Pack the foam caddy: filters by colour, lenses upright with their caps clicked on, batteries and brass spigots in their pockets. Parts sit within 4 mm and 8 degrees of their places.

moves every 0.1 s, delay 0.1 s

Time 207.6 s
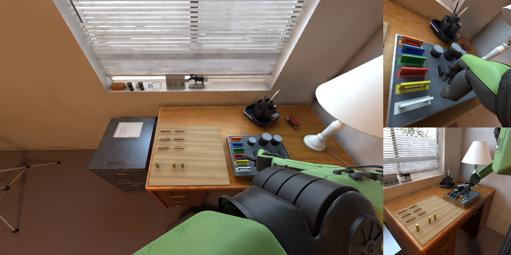C552 R587676327506600500557496582023t515528624i524566625m506566625r490540562e613584266 E472552

R451494502498483503500m500501500r500500502
R452496502499483504500
R452497501499483504500
R451497501500482504500
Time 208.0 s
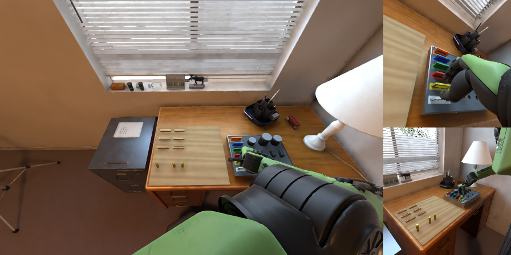C552 R563673328503600498531501595029t515525624i524569625m506569625r490540566e606600259 E472552

R451498501501482503500
R450499501502483503500
R449500501502483503500
R448501501503483503500
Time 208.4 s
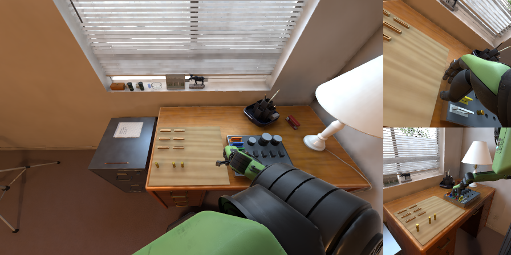C552 R541672329499600499506501600029t515525624i524569625m506569625r490540566e591616251 E472552

R448501501503484502500
R448502501502485501500
R448503501502485501500
R448504500502485500500
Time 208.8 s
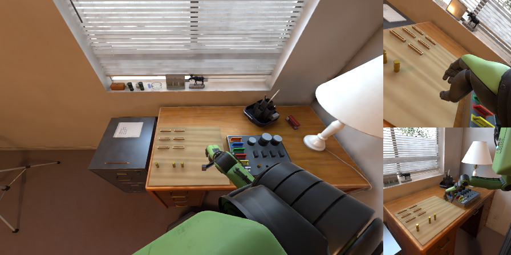C552 R522672330497600502485498599029t515525624i524569625m506569625r490540566e575627247 E472552

R448505500501485500500
R447507501501484499500
R449509501500484499500
R459511501499487498500
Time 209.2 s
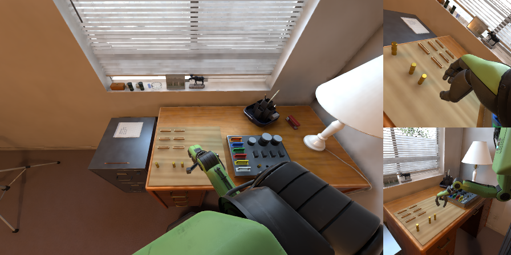C552 R497675330497600503460496591029t515525624i524569625m506569625r490540566e545635245 E472552

R471512500499491499500
R485508499500495500500
R494503499
hold
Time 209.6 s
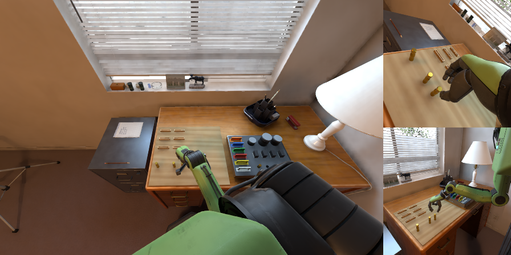C552 R487679330499600502449497586029t515525624i524569625m506569625r490540566e537636246 E472552

hold
R500499500
R500495500e500495500
R501487500e500487500
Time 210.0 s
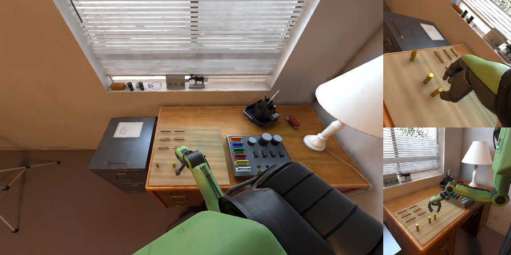C552 R487679330498600502449497586029t515525624i524569625m506569625r490540566e537636246 E472552

R500482499e500481500
R500483499e500482500
R500490500e500488500
hold
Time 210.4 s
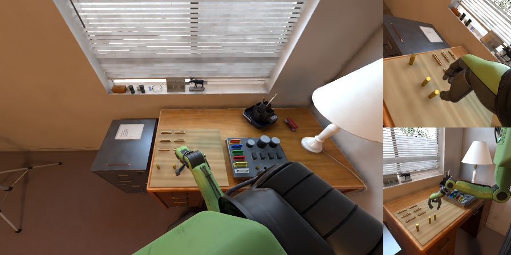C552 R487679330498600502449497586029t515525624i524569625m506569625r490540566e537636246 E472552

hold
hold
hold
R500511499499500499500
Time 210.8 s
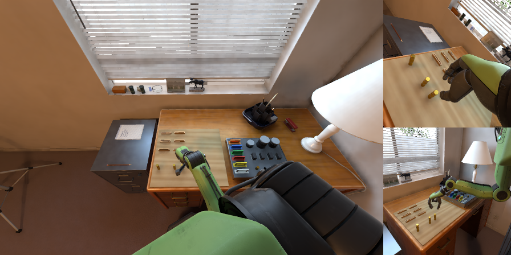C552 R487679330498600502450497586029t515525624i524569625m506569625r490540566e537636246 E472552

R500523499
R500529500499500499500
R500529501499500499500t500504500i500495500m500496500
R500524500t500505500m500495500
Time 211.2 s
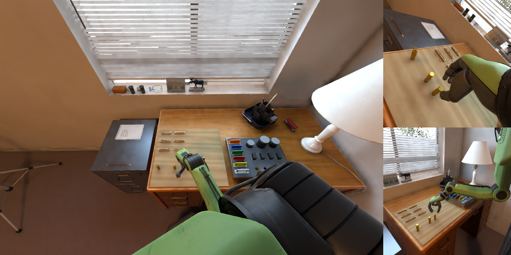C552 R487690330500600500449500586027t515526624i524568625m506568625r490540566e537636247 E472552

R500517500t500505500i500494500m500495500
R500509500t500504500i500494500m500495500
Rt500504500i500494500m500495500
Rt500504500i499494500m500495500
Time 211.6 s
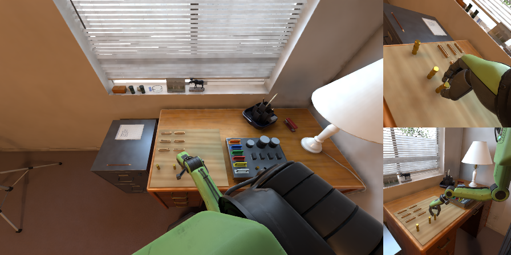C552 R487695330500600500449500586013t515532624i524560626m506561625r490540566e537636247 E472552

Rt500504500i499494500m500495500
R500500500499500500500t500499500i500499500m500495500
Rm500495500
Rt501506499i499495499m500499499
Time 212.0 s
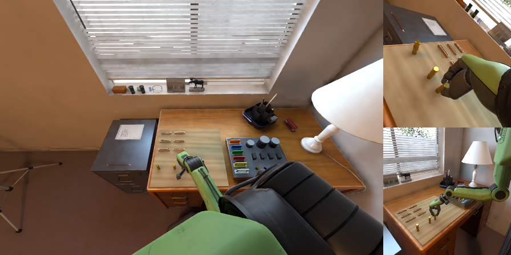C552 R487695330500600500449500586011t515531625i524558626m506556626r490540566e536636248 E472552

Rt501513497i499493498m500498498r500500498
R500499499t501514496i499493498r500500497
R502493499501501501500i498492497m499495498r500500497
R507485500501502501500r500500497
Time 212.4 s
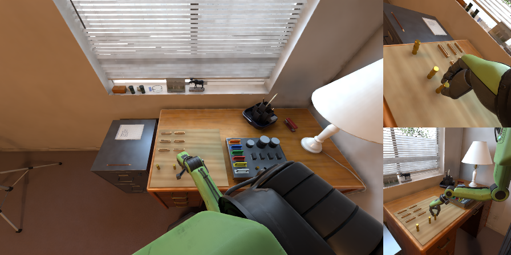C552 R487694330500600500450500587008t514534624i524557626m506557625r490540563e537636247 E472552

R521479500501506502500r500500497
R535477499502511502500t502513496i498491497r500500497
R545479498501513503500t502514496m500494497r500501497
R549482498501514502500t502516495i498490496r500501497
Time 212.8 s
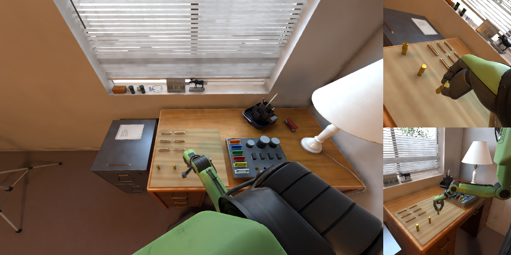C552 R500685330497600502463497593007t514534624i524557626m506556625r490541559e550634244 E472552

R551485499500514502500r500501497
R551487499500513501500r500501498
R552489500499513500500
R552489500498513499500
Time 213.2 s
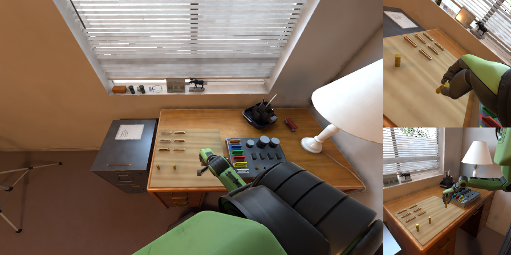C552 R522679329495600503482496598007t514534624i524556626m506556625r490542556e574627245 E472552

R552490500498514498500
R552492500498514498500
R552493500497515497500
R552493500497516496500
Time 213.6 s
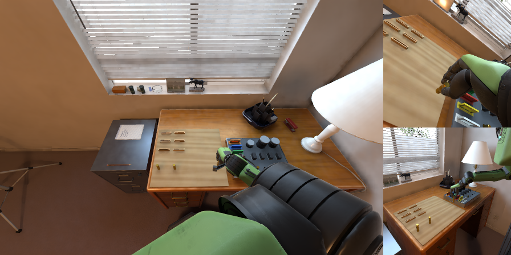C552 R545676329498600500503500600007t514534624i524556626m506556625r490542556e596611252 E472552

R551494500498517495500
R550495500498517494500t503515495r500501499
R549497499499517494500
R548498499500517494500
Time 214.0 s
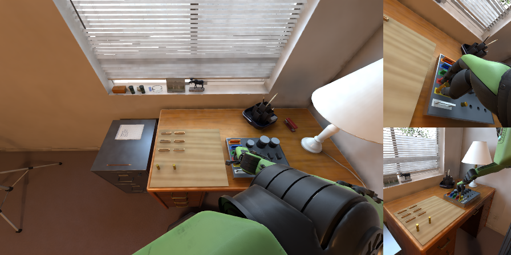C552 R567674328506600497528501596007t515534624i524556626m506556625r490543556e609594261 E472552

R547499499501517495500
R548501498502518495500
R549503498503518496500
R550505498504517497500
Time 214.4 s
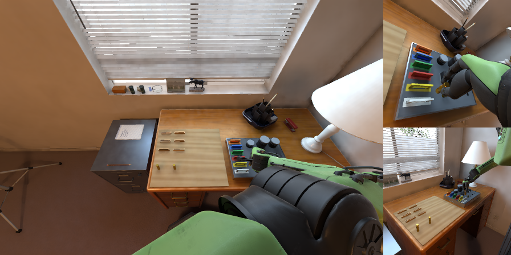C552 R588675328511599498552496586007t515534624i524556626m506555625r490543556e614582268 E472552

R550509497505516499500
R548513497505515502500
R538517497504512505500
R525519498503508506500
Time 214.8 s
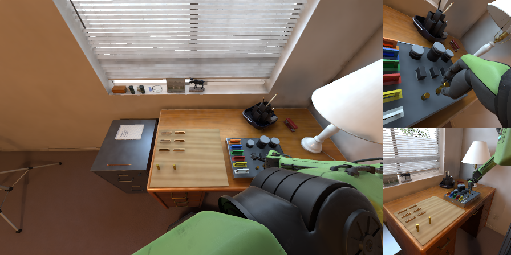C552 R608681327508600502569492572007t515534624i524557626m506555625r490543555e615578269 E472552

R512514499502505504500
R503508499501502502500
hold
hold
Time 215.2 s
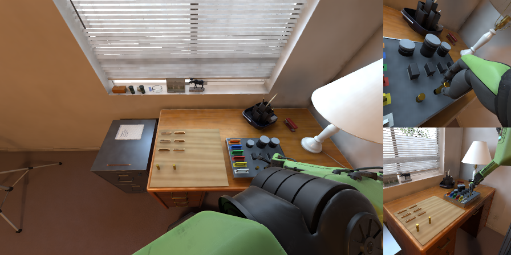C552 R611685327504600504572495569007t515534624i524557626m506555625r490543555e614582266 E472552

hold
R500500500i497489496
hold
hold
R500500500500499501500
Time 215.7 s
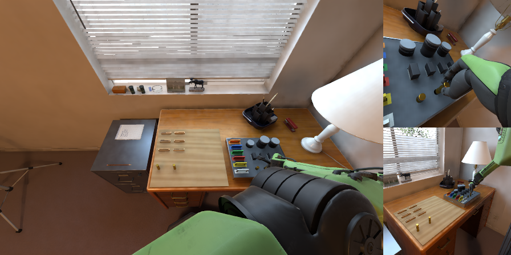C552 R611685327504600504572495569007t515534624i524557626m506555625r490543555e614582265 E472552

R500501500500497502500
R501503500
R500504500
R499505500500501500500
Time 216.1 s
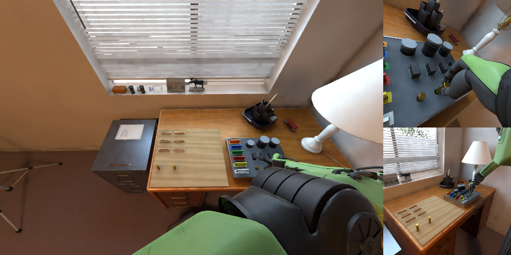C552 R611686327502600503571496571007t515534624i524557626m506555625r490543555e614583265 E472552

R499505499
R500505500
R500505500
R500505500500501500500
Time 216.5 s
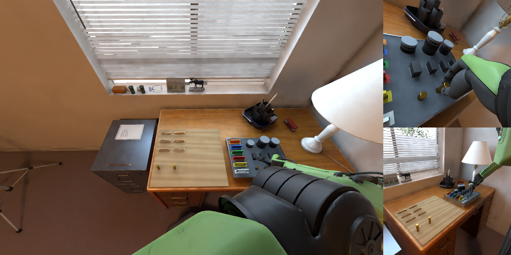C552 R611689327502600503571496570007t515534624i524557626m506555625r490543555e613586263 E472552

R500505500
R500505500
R499505501
R500505500500501500500
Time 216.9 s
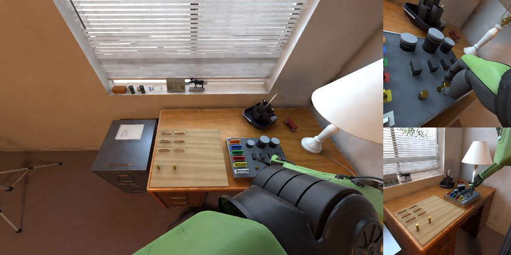C552 R611691327502600503572497569007t515534624i524557626m506555625r490543555e611590261 E472552

R500505499
R500504500
R499505500500501500500
R500505500
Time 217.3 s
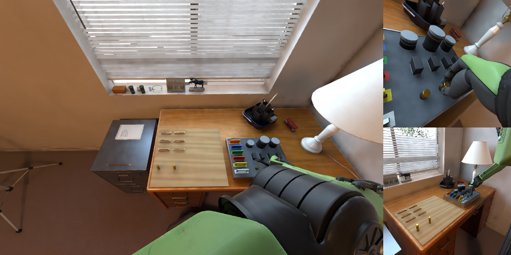C552 R611693327502600502573497569007t515534624i524557626m506555625r490543555e610593260 E472552

R500504500
R499502500500500500500
Rt502515496i498488496m500495498
R500501500
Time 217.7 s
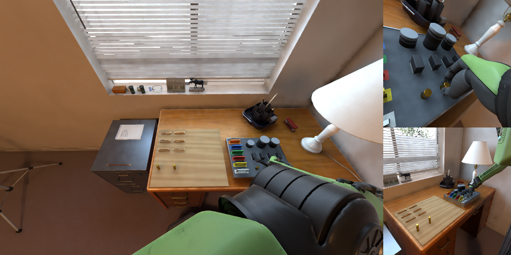C552 R611695327502600502573497568007t515534624i524557626m506555625r490543555e609594260 E472552

hold
Rt501511497i498491497m500496499
Rt501504499i499497499m500499499
R500500500t500499500i500501500m500501500
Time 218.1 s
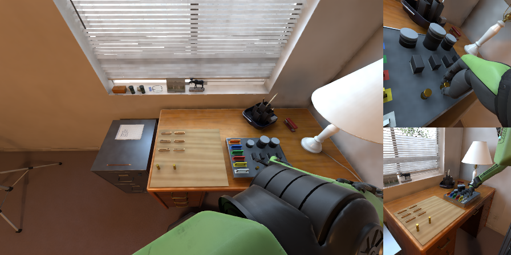C552 R611695327502600502573497568009t514533625i525557626m506557625r490543555e609594260 E472552

Rt500498500i499502500m500502500
R500498500t500497500i499503500m500503500
R500491499501500500500t500496500i500504500m500504500
R497482500501499499500i500505500m500504500r500499502
R484477502499493497500t501493500i500510499m500509500r500498506
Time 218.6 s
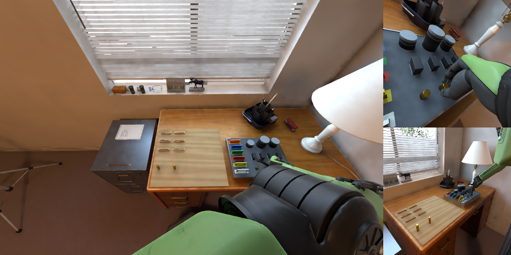C552 R610691327502600503573496568017t514529625i524562626m506561625r490543556e611590262 E472552

R469476503497488496500t501496500i500508499r500497507
R457482504496485497500r500498506
R450489504495482498500i500501500r500500504
R448493504496482500500r500500503
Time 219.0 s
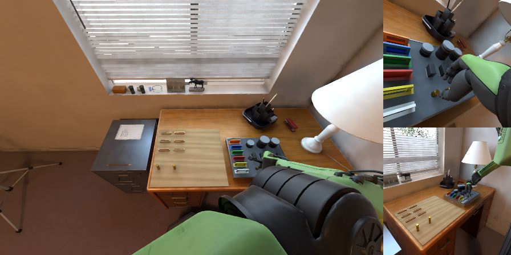C552 R594683328507600498556498583029t515525625i524569625m506568625r490540564e612587264 E472552

R448495504497482502500
R449497504498481503500
R448499504499481503500
R448500503500482503500
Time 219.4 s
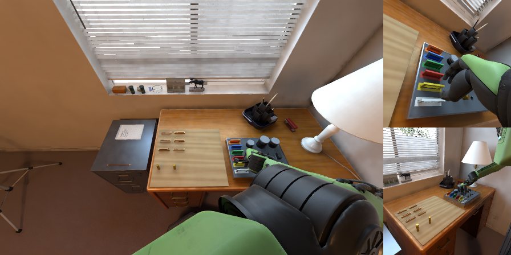C552 R571681330505600497532502595029t515525625i524569626m506568625r490540566e606598259 E472552

R447500503501482503500
R446501503502482503500
R445503503502482503500
R446506503502483502500
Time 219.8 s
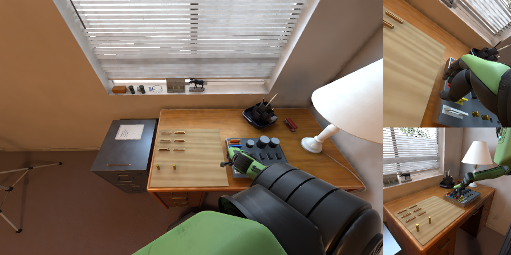C552 R548682332501600499505501600029t515525625i524569626m506568625r490540566e593614253 E472552

R448508503502484501500
R456511502501487501500
R468513501500491501500
R484509500
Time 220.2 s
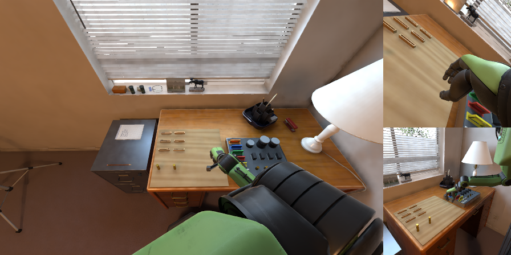C552 R530686333500600501486499599029t515525625i524569626m506568625r490540566e577626249 E472552

R495503500
hold
R500500499500500500500
B500500501
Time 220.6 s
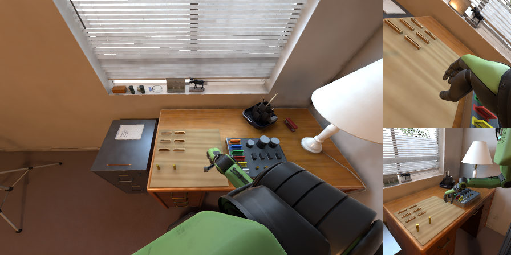C552 R528687333500600501485499599029t515525625i524569626m506568625r490540566e575627249 E472552

B500500508
B500500522
R499500500 B500500538
B500500551
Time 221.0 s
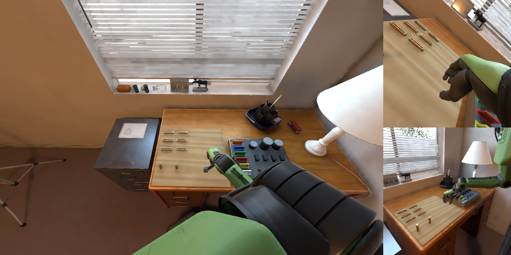C552 R528687333500600501485499599029t515525625i524569626m506568625r490540566e574627249 E472552

R498500501 B500500561
B500500569
B500500572
B500500571
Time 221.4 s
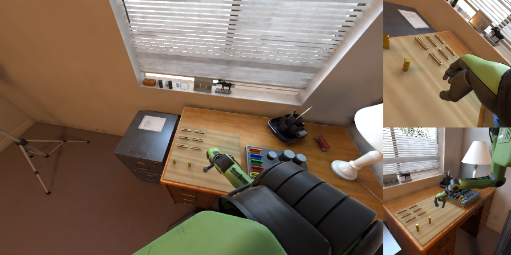C552 R528687333500600501485499599029t515525625i524569626m506568625r490540566e575627247 E472552

B500500566
B500500559
B500500548
B500500535
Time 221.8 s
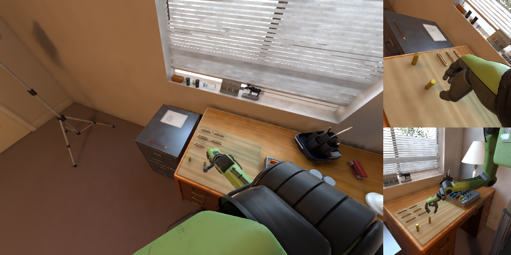C552 R528687333500600500485500599029t515525625i524569626m506568625r490540566e574627249 E472552

B500500520
R501500499
hold
hold
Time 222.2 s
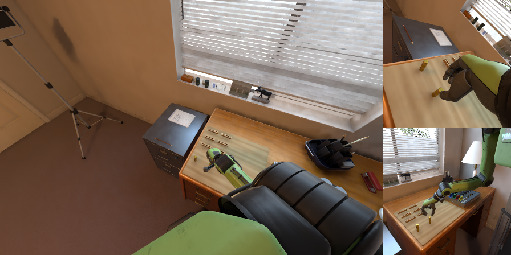C552 R528687333500600501485499599029t515525625i524569626m506568625r490540566e574627249 E472552

R500500500
hold
hold
R500510499500499500500
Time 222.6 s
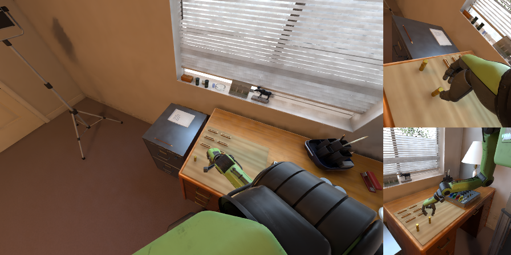C552 R528687333500600501485499599029t515525625i524569626m506568625r490540566e575627249 E472552

R500520498t500506500i500495500m500496500
R500520498499499500500i500494500m500495500
R500514500t500506500i500494500m500495500
R500508500500499500500t500506500i500494500m500495500
